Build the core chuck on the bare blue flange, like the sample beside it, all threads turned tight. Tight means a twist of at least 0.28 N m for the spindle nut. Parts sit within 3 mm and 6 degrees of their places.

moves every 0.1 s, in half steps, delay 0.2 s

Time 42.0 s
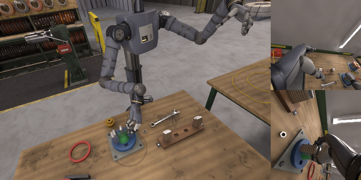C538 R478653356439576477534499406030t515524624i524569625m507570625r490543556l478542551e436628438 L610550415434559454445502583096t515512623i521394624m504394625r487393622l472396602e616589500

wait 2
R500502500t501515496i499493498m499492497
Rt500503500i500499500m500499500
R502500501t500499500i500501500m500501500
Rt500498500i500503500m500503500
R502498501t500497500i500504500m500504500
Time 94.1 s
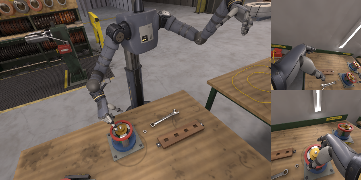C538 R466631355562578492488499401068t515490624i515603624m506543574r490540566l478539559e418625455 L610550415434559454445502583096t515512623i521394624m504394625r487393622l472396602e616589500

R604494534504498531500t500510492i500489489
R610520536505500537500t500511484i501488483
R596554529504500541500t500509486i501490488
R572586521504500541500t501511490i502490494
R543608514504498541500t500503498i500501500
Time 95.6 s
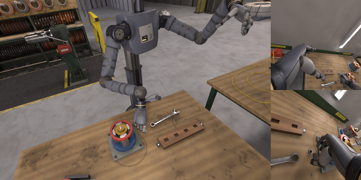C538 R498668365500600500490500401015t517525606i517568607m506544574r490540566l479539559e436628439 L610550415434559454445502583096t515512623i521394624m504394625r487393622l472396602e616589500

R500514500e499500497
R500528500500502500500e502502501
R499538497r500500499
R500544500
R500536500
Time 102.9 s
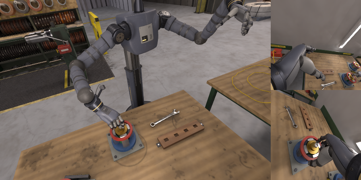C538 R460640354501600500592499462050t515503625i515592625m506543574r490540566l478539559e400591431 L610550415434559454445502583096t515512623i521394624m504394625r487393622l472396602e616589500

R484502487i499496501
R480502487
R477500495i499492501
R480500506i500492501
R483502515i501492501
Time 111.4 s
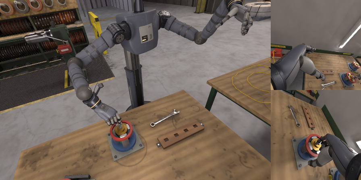C538 R457641359500600499592500462047t515503625i516586626m506543574r490540566l478539559e397589435 L610550415434559454445502583096t515512623i521394624m504394625r487393622l472396602e616589500

R508500481i499502500
R501498477i498503500
R492498476i497502499
R484500477
R478502486i497496500
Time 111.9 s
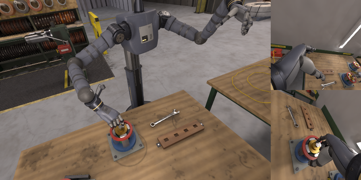C538 R459641354500600500593500462051t515503625i517595625m506543574r490540566l478539559e399587430 L610550415434559454444502583096t515512623i521394624m504394625r487393622l472396602e616589500

R476502496i498494500
R478502507i499493501
R483500515i501493501
R490500522i502493501
R500500526
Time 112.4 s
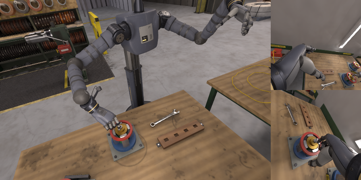C538 R454641353500600499592500461050t515503625i512592625m506543574r490540566l478539559e398587432 L610550415434559454445502583096t515512623i521394624m504394625r487393622l472396602e616589500

R509500527i503498501e491500513
R515500524e493498510
R519498515i502503500e498498503
R521500504i501504500e502496494
R519500493i500505500
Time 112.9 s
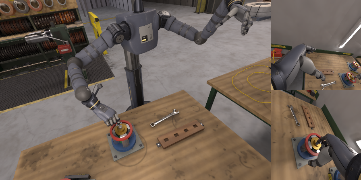C538 R456641359500600500592500462047t515503625i515586626m506543574r490540566l478539559e396588435 L610550415434559454445502583096t515512623i521394624m504394625r487393622l472396602e616589500

R514500485
R508500481i499503499
R501498477
R491500473
R485500476i497500500
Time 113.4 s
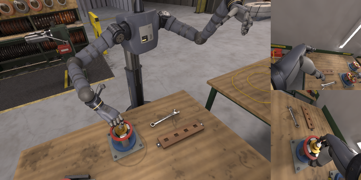C538 R460641356500600500593500462050t515503625i517593625m506543574r490540566l478539559e398586431 L610550415434559454444502583096t515512623i521394624m504394625r487393622l472396602e616589500

R478500486i497497500
R476500496i498495500
R478502507i500494501
R486500515i501495501
R493502522i502494501
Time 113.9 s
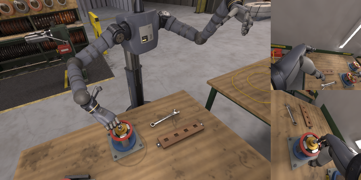C538 R455641352500600499592500462051t515503625i513594624m506543574r490540566l478539559e399586430 L610550415434559454445502583096t515512623i521394624m504394625r487393622l472396602e616589500

R500502526
R508500529i504497501e491500513
R516500527
R522498514i503503500
R523500505i501503500
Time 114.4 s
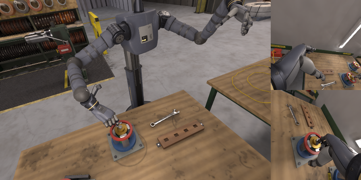C538 R455641358500600499592500461047t515503625i515586626m506543574r490540566l478539559e396587435 L609549415434559454445502583096t515512623i521394624m504394625r487393622l472396602e616589500

R520500494i500504500
R514502485i499504500
R508500481
R503498478i498502499
R507500474i497501499
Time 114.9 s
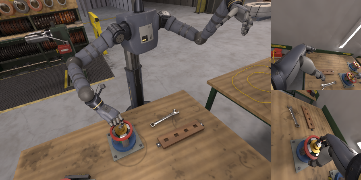C538 R460641357500600500593500462049t515503625i517590626m506543574r490540566l478539559e397586432 L610550415434559454445502583096t515512623i521394624m504394625r487393622l472396602e616589500

R513500473
R511500483i498498500
Ri500499500
hold
hold
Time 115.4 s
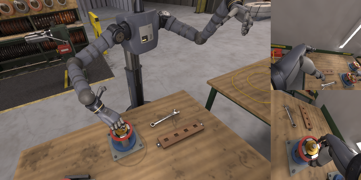C538 R462641352500600500592500462049t515503625i514591625m506543574r490540566l478539559e400585427 L610550415434560454445502583096t515512623i521394624m504394625r487393622l472396602e616589500

hold
hold
hold
R500500500
R500500500
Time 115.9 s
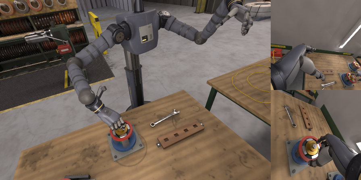C538 R462641352500600500592500462049t515503625i514591625m506543574r490540566l478539559e400585427 L610550415434559454445502583096t515512623i521394624m504394625r487393622l472396602e616589500

hold
hold
hold
R506500499500486500500t500502498i500494493
R510500499500470500500t500504496
R512500496500458500500t500505493i501496492
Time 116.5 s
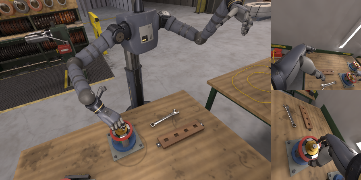C538 R462641352500600500594500466047t515503624i515588624m506543574r490540566l478539559e401585426 L610550415434559454445502583096t515512623i521394624m504394625r487393622l472396602e616589500

R514500497500450500500t500504493i501497492
R514500497500448500500t500504492i501496492
R513502499502450501500t500505491i500496492
R511506498502456501500t500505492i500495496
R510508499500464500500t500505494i500495498
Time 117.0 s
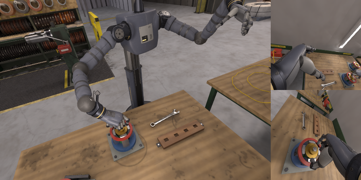C538 R465641351500600500600500505036t516511614i516580611m506543574r490540566l478539559e410590420 L610550415434559454444502583096t515512623i521394624m504394625r487393622l472396602e616589500

R507512500500480500500t501504497i501495500
R503512499t501505499i501495500
R500512500t501505500i501495500
R500510500500500500500t500505500i500495500
R500506500i500495500
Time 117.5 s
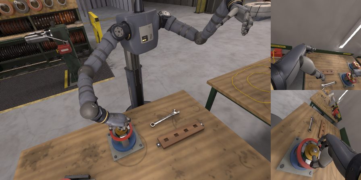C538 R467644351500600500596500527024t516519607i517572608m506543574r490540566l478539559e419594414 L610550415434559454445502583096t515512623i521394624m504394625r487393622l472396602e616589500

R500502500i500495500
Rt501501500i501495500
Rt501504500i501495500
Rt501504500i501495500
Rt500505500i500495500
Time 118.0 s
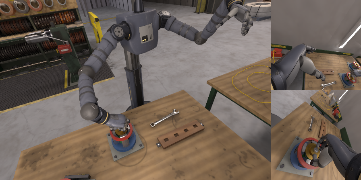C538 R467646351500600500596500527014t517524607i518564608m506543574r490540566l478539559e419594414 L610550415434559454445502583096t515512623i521394624m504394625r487393622l472396602e616589500

Rt500504500i499500500
Rt500504500i500501500
Rt500504500
R500500500500502500500t501502498i501496498
R500500500500516500500t501508496i502489495m500500498r500500498l501500499
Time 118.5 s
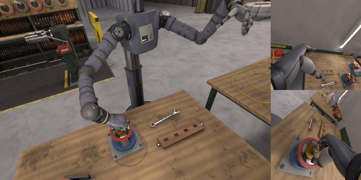C538 R467645351500600500596500527007t517530607i518562608m506543574r490540566l478539559e419594414 L610550415434559454445502583096t515512623i521394624m504394625r487393622l472396602e616589500

R500500500500532500500t502514492i503484491m500500497r500500497l501500497
R497498501500538500500t502517491i503483490m500500497r500500497
R497498501500538500500t502518491i503482490m500500497r500500497l501500497
R499498502500538500500m500500497r500500497e464484522
R499500502500538500500m500500497r500500497l500500498
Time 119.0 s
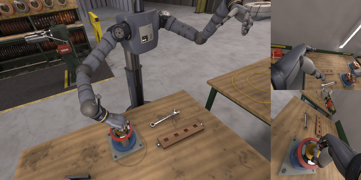C538 R467646350500600500600500500005t518531606i519561608m506543570r490540562l479539556e413593419 L610550415434559454445502583096t515512623i521394624m504394625r487393622l472396602e616589500

R499500502500538500500t502518490m500500497r500500497l500500498
R499500502500538500500
R499500502500538500500i504482488m500500497r500501497l500501498
R499500502500540500500
R499500502500540500500e475464510
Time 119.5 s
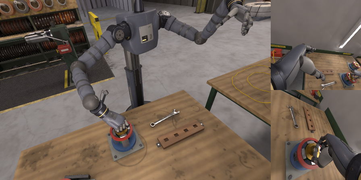C538 R467645351500600501594500465005t518531607i518561608m506543566r490540558l479540553e405588424 L610550415434559454445502583096t515512623i521394624m504394625r487393622l472396602e616589500

R499500502500538500500m500501498r499501499l500501499
R499500502500538500500
R499500502500538500500
R499500502500538500500m500501499r500502499l500501500e490480505
R499500502500536500500
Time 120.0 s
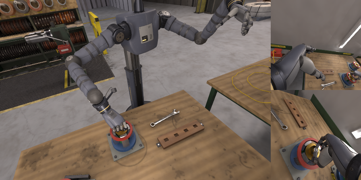C538 R467645351500600500577500436006t517531607i518561608m506544563r490541557l478541551e400581426 L610550415434559454445502583096t515512623i521394624m504394625r487393622l472396602e616589500

R499500502500524500500
hold
hold
hold
hold
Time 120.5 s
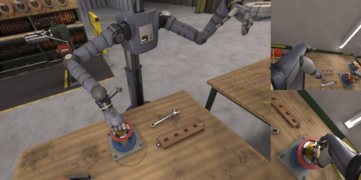C538 R467645351501600500562500422006t517531607i518561608m506545562r490543556l478542551e399579427 L610550415434559454445502583096t515512623i521394624m504394625r487393622l472396602e616589500

hold
hold
hold
hold
hold
hold
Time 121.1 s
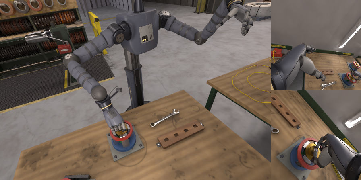C538 R467645351501600500562500422006t517531607i518561608m506545562r490543556l478542551e399579427 L610550415434559454445502583096t515512623i521394624m504394625r487393622l472396602e616589500

hold
hold
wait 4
R499500502500516500500
R499500502500532500500
R498500503500538500500
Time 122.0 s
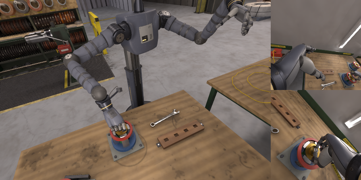C538 R467645351501600500559500419006t517531607i518561608m506545562r490543556l478542551e399579427 L610550415434559454445502583096t515512623i521394624m504394625r487393622l472396602e616589500

R498500503500540500500
R499500502502540501500
R498500503502538501500
R498500503499538502500
R498500503500536500500
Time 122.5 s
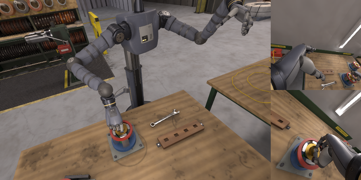C538 R467645351500600500530500405006t516532607i518561608m506545562r490543556l478542551e400585428 L610550415434559454445502583096t515512623i521394624m504394625r487393622l472396602e616589500

R498500503500524500500
hold
hold
hold
hold
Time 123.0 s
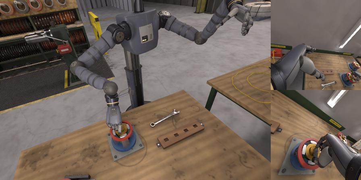C538 R467645351500600500510500400006t516532607i518561608m506545562r490543556l478542551e402591429 L610550415434559454445502583096t515512623i521394624m504394625r487393622l472396602e616589500

hold
hold
hold
hold
hold
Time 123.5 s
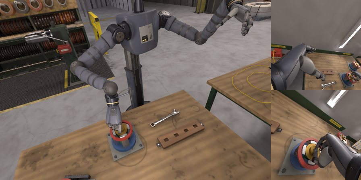C538 R467645351500600500509500400006t516532607i518561608m506545562r490543556l478542551e402591429 L610550415434559454445502583096t515512623i521394624m504394625r487393622l472396602e616589500

hold
hold
hold
hold
hold
